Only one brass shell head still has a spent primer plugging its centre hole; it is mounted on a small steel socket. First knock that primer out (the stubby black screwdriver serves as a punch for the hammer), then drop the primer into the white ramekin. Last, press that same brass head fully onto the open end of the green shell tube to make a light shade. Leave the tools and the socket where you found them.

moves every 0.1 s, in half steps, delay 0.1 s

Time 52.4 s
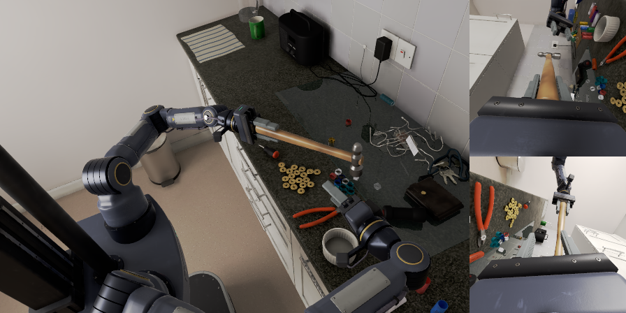C546 R532664365460513591467406499055e486655274 L505657411580492440506600496032e394682485

R523490452502518524500e485512466 L498512419502506502500e539324474
R521492456502516522500 L495508429500508502500e542364462
R523490454504518522500 L497504445500504500500e538416464
R520492458502516522500 L499504466e528462477
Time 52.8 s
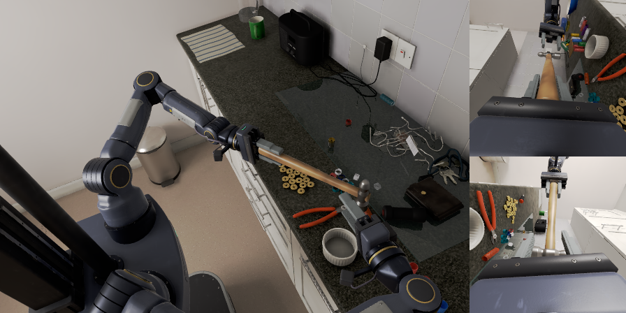C546 R537662354471505596486401501055e482657267 L506661393577498437502600499032e402645480

R513492469502512518500 L498498484498500496500e515492491
R508494481501508512500 Le506510503
L498494502e503516506
R498498498 Le503516506
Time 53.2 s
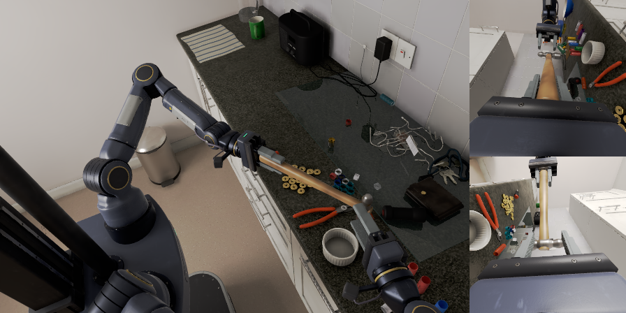C546 R541661347480500598500400500055e479657262 L506662388577501436500600501032e405638476

Le503516506
Le503516506
Le501514506
Le504514504
